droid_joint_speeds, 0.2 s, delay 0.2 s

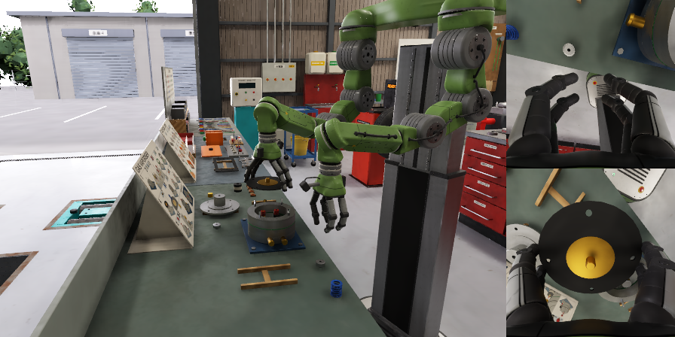R joints -4 -8 53 66 121 146 12, 498 -171 138, -1 -1 -100, -40 92 0, 126, tips 19 -80 143, 18 81 143, -18 80 143, -18 -80 143. L joints -10 -19 73 44 138 122 -131, 485 126 100, 0 0 -100, -16 -99 0, 37, tips 19 26 147, 18 -26 147, -18 -26 147, -18 26 147. Torso joints 837. Base. Camera 1107 794 519, -48 -84 -28, -87 50 -1

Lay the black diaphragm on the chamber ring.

[-0.36, 0.68, -0.51, -0.30, 0.21, -0.27, 0.57, 0.00, 0.000, 0.000, 0.000, 0.000, 0.000, 0.000, 0.000, 0.000, 0.000, 0.000, 0.000, 0.000, 0.00, 0.00, 0.00, 0.00, 0.00, 0.00, 0.00, 0.70, 0.000, 0.000, 0.000, 0.000, 0.000, 0.000, 0.000, 0.000, 0.000, 0.000, 0.000, 0.000, 0.000, 0.000, 0.000, 0.00]
